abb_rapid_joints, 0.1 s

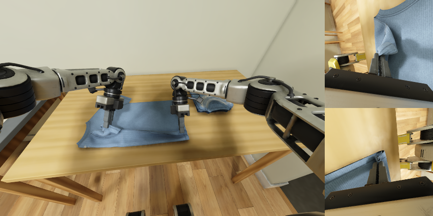R joints 75 21 -96 62 -72 102 -47, 414 -134 808, -61 1 -79, -79 1 61, 4. L joints 89 15 -114 56 -69 108 -77, 447 183 855, -57 28 -77, 70 -34 -63, 4. Torso joints 375. Base. Head -7 45. Camera 121 -10 1251, 71 -9 -70, -12 -99 0
T_ROB_R: MoveAbsJ [75.4,20.9,-95.6,62.2,-71.6,101.9,-47.2], vmax, fine, tool0;
T_ROB_R: g_MoveTo 3.5;
T_ROB_L: MoveAbsJ [88.6,14.8,-113.6,55.8,-68.7,108.0,-77.1], vmax, fine, tool0;
T_ROB_L: g_MoveTo 4.2;
Set_torso [375.0];
Set_base [0.0,0.0,0.0];
Set_head [-7.0,44.7];

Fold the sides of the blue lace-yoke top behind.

T_ROB_R: MoveAbsJ [75.2,20.7,-95.7,61.8,-71.7,101.8,-47.5], vmax, fine, tool0;
T_ROB_R: g_MoveTo 0.0;
T_ROB_L: MoveAbsJ [88.1,12.7,-115.8,52.2,-67.2,108.7,-79.1], vmax, fine, tool0;
T_ROB_L: g_MoveTo 6.0;
Set_torso [376.7];
Set_base [-0.2,0.0,0.0];
